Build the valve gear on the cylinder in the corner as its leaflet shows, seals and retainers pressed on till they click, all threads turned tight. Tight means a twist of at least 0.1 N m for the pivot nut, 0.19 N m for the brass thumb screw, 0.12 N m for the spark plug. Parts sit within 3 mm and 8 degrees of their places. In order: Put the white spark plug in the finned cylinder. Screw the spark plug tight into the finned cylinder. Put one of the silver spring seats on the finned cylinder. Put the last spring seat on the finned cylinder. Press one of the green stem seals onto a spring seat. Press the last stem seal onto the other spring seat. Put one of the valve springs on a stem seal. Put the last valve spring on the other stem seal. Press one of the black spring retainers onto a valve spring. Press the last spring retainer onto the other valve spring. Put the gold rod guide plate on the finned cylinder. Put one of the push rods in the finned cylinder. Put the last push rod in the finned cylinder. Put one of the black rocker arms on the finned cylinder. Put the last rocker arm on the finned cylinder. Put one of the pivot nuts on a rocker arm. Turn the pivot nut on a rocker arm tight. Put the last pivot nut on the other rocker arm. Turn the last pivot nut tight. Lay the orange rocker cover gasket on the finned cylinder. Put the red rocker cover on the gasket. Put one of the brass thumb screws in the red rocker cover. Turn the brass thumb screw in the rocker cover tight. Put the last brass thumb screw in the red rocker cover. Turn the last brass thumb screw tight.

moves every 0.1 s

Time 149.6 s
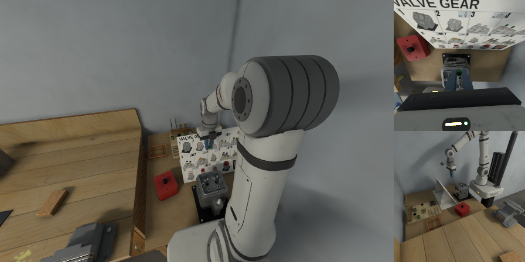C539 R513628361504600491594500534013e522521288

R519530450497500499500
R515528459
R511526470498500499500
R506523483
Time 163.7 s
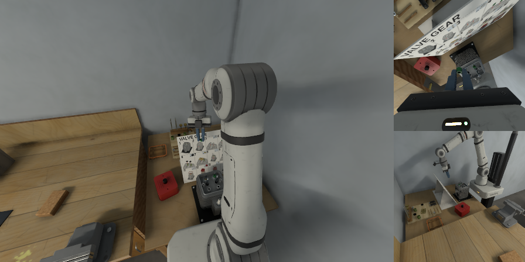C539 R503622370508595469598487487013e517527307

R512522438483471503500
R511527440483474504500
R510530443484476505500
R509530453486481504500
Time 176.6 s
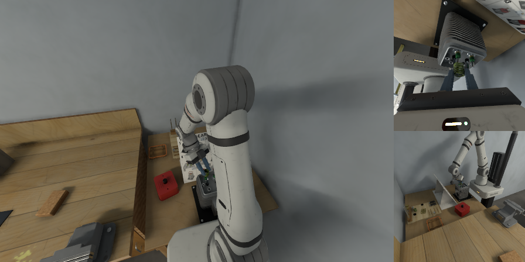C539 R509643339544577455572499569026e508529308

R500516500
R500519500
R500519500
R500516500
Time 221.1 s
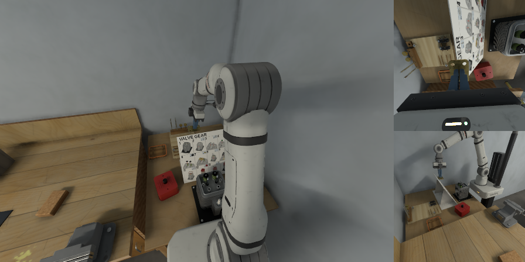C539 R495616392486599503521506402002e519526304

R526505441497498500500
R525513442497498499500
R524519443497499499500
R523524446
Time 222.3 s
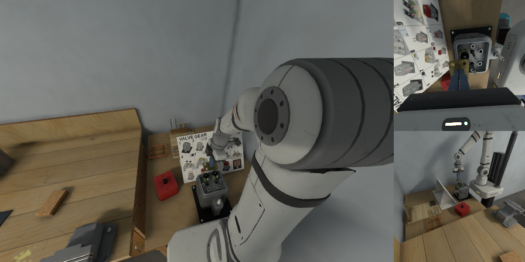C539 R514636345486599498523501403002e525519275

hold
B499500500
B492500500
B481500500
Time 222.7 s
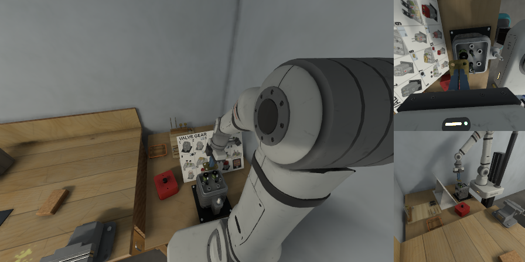C539 R514636345486599497523501403002e525519275

B471500500
B468500500
B473500500
B484500500
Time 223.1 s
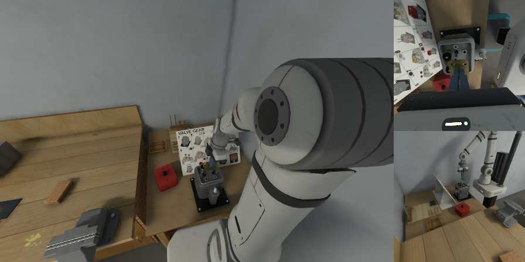C539 R514636346486599498523501403002e525519276

hold
hold
hold
hold
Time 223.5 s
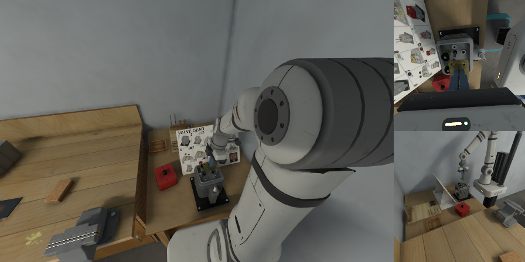C539 R514636346486599498523501403002e525519275

hold
hold
R501503499
R501507498500499500500
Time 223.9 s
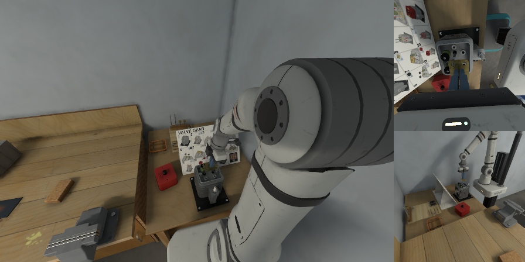C539 R514637345486599498523501403002e525519275

R501511499
R500513500
R500512500
R500509500
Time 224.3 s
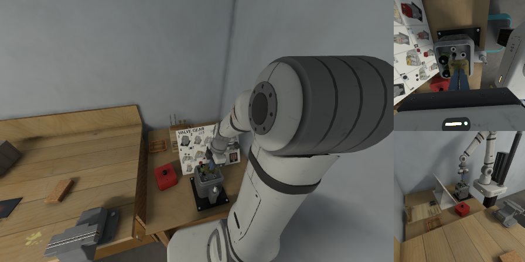C539 R514642345486599497524501403002e525520279

R500505500
hold
hold
hold
R500502500
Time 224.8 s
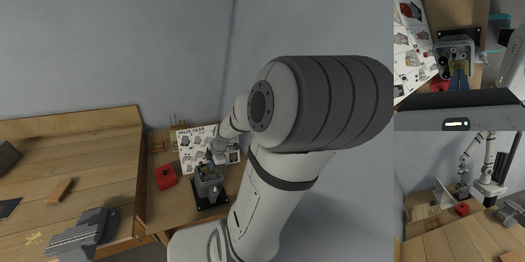C539 R514643345486599497524501403002e525520280

R500506500
R500509500
R500511500500500499500
R501515499
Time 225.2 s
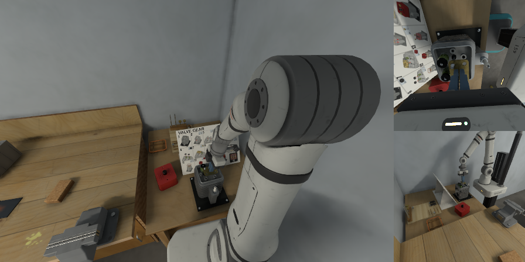C539 R514647345486599497524501403002e525520284

R500517500
R500516500
R500513500
R500510499
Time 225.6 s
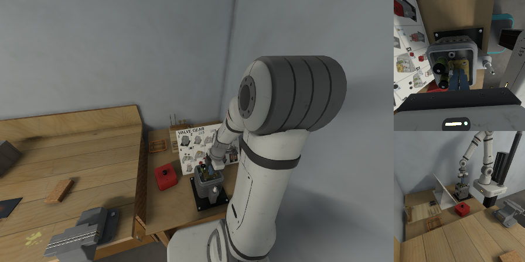C539 R514654345486599497524501403002e524522290

R500507500
R500504500
hold
hold
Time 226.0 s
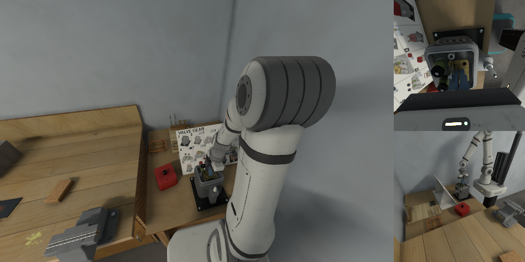C539 R514656345486599497524501403002e524522292

R501501500500500500510
R501501500500500500506
hold
R500500501
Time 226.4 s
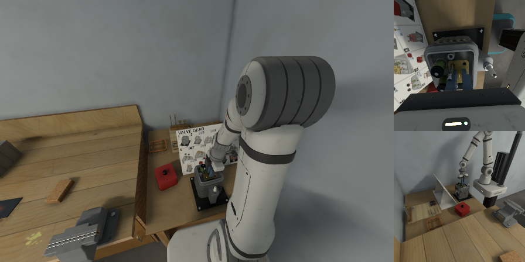C539 R514656345486599497524501403007e524522293

hold
hold
hold
hold
R501490500
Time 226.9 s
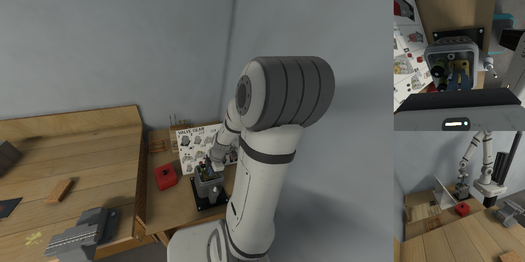C539 R514656345486599497524500403006e524522293

R500479500
R500468500
R499462500
R500463500
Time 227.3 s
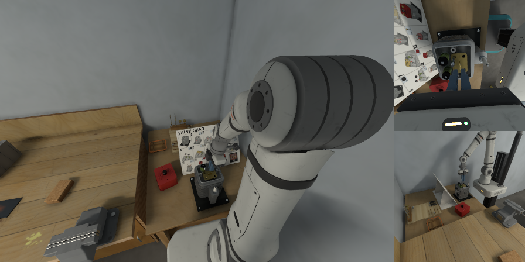C539 R514641345486599498524501403006e525520281

R500469500
R500482500
hold
hold
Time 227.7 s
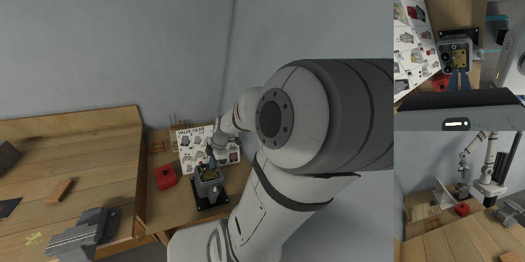C539 R514635345486599497524501403006e525519274

hold
hold
B507500500
B518500500
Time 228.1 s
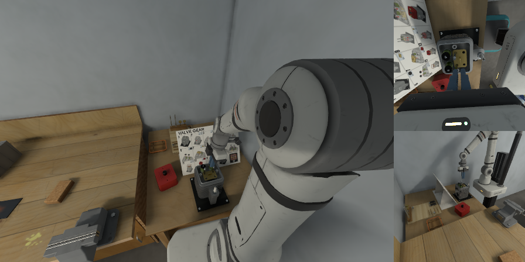C539 R514635346486599498524501403006e525519274

B527500500
B528500499
B521500499
B510500499
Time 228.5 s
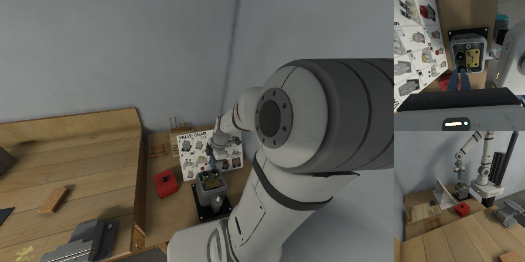C539 R514635345486599497524500403006e525519273

hold
hold
hold
hold
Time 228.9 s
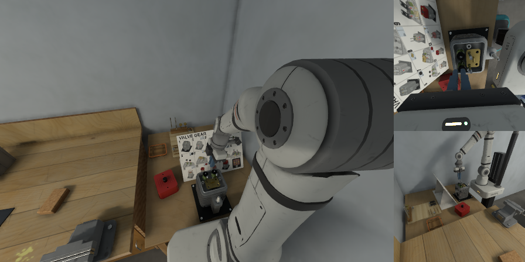C539 R514635345486599497524501403006e525519274

hold
hold
hold
R496497508501502501518 B500500500
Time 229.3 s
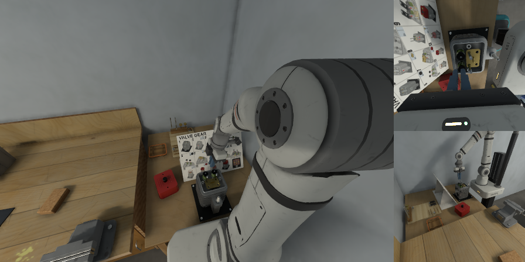C539 R514635345486599497524501403006e525519274

R491492518501504501500
R486487529502506502500
R482483537503509504500
R478479546504513505500
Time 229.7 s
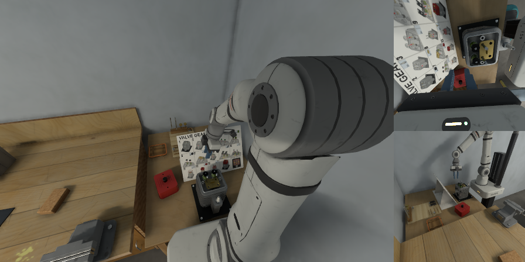C539 R508629359482598503513505401024e524520279

R474478553504516506500
R471480557504517507500
R471483559505517508500
R471486560505517508500
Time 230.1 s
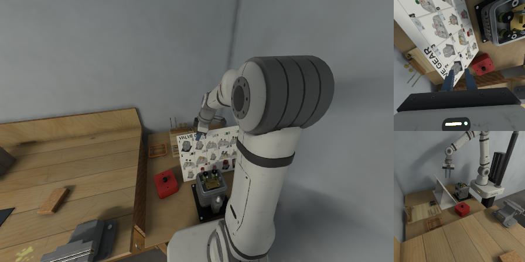C539 R498622379476596512491510401024e522522291

R471490560504517508500
R471494560504516508500
R471498561504516508500
R471501561504516509500
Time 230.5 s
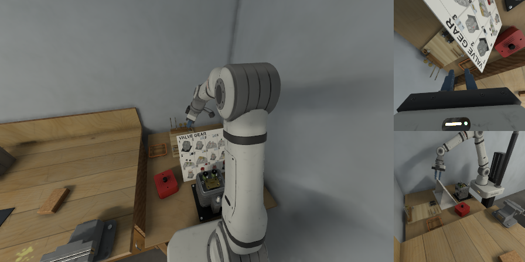C539 R484619408469592525464513408024e518527307

R471504561504515509500
R472507561504515509500
R472510561503514509500
R472513560503514510500
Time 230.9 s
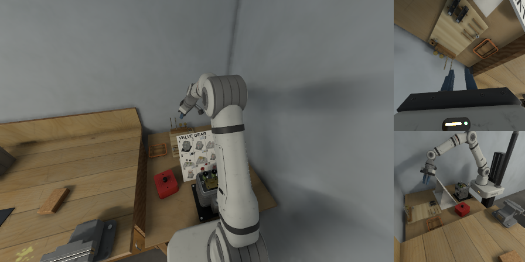C539 R474621430464587534446511416024e513538325

R473516560504514510500
R473519559504513509500
R473521558504512509500
R474525557505511510500
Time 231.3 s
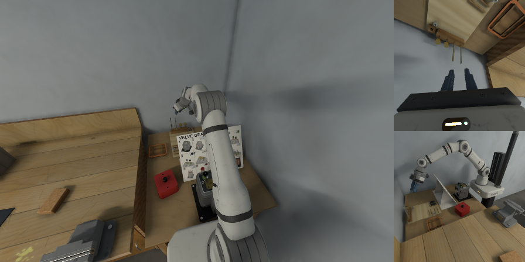C539 R461630458460580546429505430024e507555343

R476527555505510510500
R480527546504509508500
R484525535503507506500
R491521521503504504500
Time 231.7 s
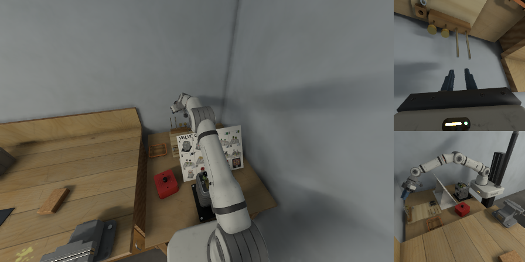C539 R453641476458573553421500438024e503576355

R496518510
R499511503
hold
hold
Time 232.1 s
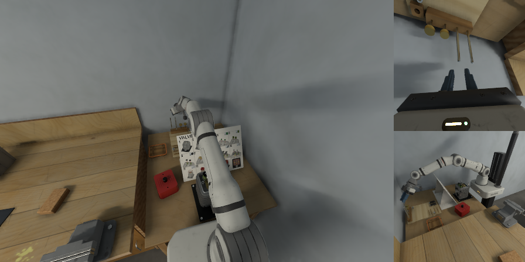C539 R453645477458572555421500439024e502581358

R501500500
R500501500
R500508500
R499515499
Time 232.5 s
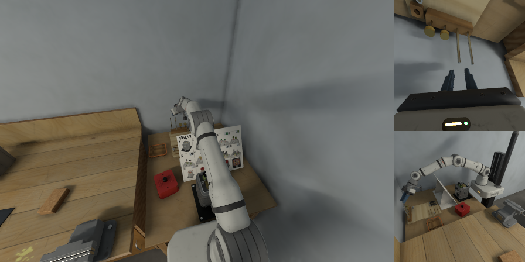C539 R453647477458572555421500439024e502582358

R499519500
R500517500
R500515500
R501511499
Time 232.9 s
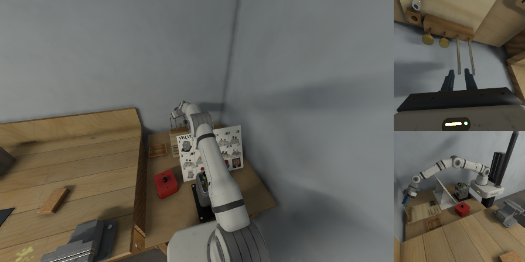C539 R452654477457572555421500439024e501585359

R500507500
R500504500
R500503500
hold
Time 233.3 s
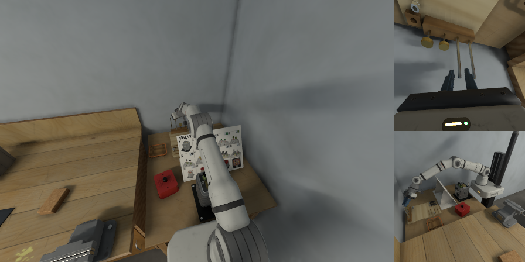C539 R452656477457572555421500439024e501586359

hold
R500499499500501500476
hold
hold
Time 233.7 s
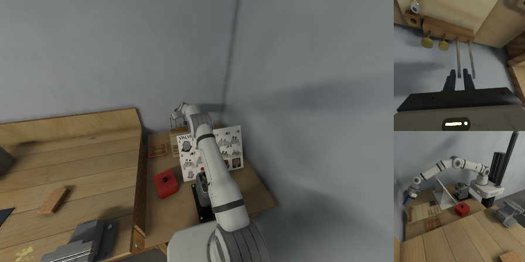C539 R452656477458572555421500439013e501586359

hold
hold
hold
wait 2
R500490500
